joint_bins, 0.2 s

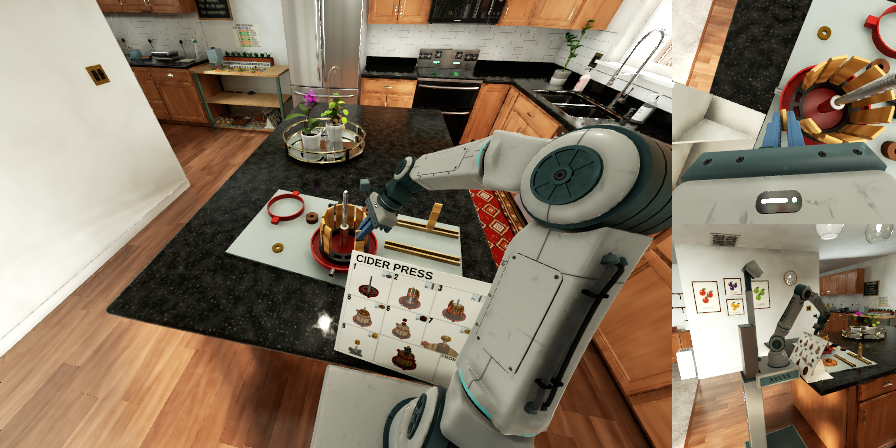R joints 23 26 41 107 17 55 -103, 488 186 212, -15 48 -86, 95 31 1, 8. Torso joints 613. Base. Head 11 44. Camera 4 166 714, 71 14 -69, 19 -98 0

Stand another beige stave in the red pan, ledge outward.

115 139 127 114 119 131 134 0 128 128 128 128 128 128
